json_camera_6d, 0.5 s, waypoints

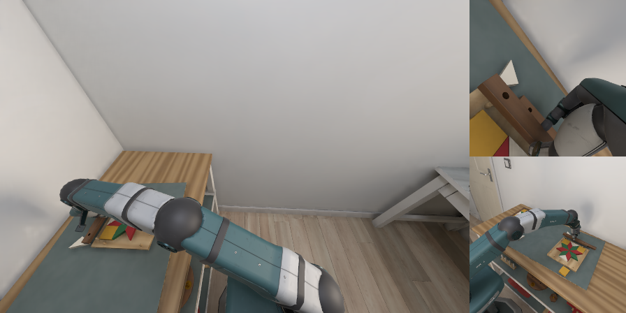R -530 233 617, 11 55 83, -99 5 10, 9, tips 15 30 125, 15 65 125, 7 43 69. Base. Camera 680, 0 -71 -71
{"arm": {"position": [-0.530, 0.233, 0.617], "rotation": [-0.017, 0.832, -0.555, -0.994, 0.046, 0.100], "gripper": 0.009, "thumb": [0.015, 0.030, 0.125], "index": [0.015, 0.065, 0.125], "middle": [0.007, 0.043, 0.069]}, "base": [0.000, 0.000, 0.000]}

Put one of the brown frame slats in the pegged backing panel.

{"arm": {"position": [-0.530, 0.241, 0.625], "rotation": [-0.018, 0.832, -0.554, -0.994, 0.045, 0.100], "gripper": 0.000, "thumb": [0.014, 0.035, 0.124], "index": [0.015, 0.060, 0.125], "middle": [0.007, 0.043, 0.068]}, "base": [0.000, 0.000, 0.000]}
